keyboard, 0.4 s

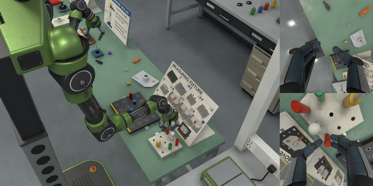R 164 1301 966, 0 100 0, -100 0 -1, 21, tips 0 -20 145, 12 18 146, -12 18 146. L -275 1037 1462, 0 100 0, 100 0 8, 32, tips 0 25 146, 12 -24 147, -12 -24 146. Base. Camera 1367, 0 72 69, 100 0 0

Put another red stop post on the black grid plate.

R> x4 thumb 0 3 0 index 0 -3 0 middle 0 -3 0
